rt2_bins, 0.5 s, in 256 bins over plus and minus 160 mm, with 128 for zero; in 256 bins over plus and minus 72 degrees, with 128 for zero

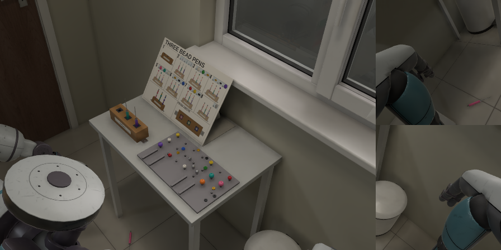R 594 -583 796, 0 0 -100, 100 0 0, 119, tips 21 -14 152, 30 130 154, 6 130 155. L 526 436 461, 4 -5 -100, -75 66 -6, 85, tips 21 14 152, 22 -129 153, 9 -54 93. Base. Camera -16 -640 1823, 57 47 -67, 64 -77 0

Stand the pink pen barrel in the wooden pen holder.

0 128 128 128 128 128 128 0 128 128 128 128 128 128 128 128 128 138 116 91 128 128 128 117 128 114 129 128 138 129 128 128 128 128 128 128
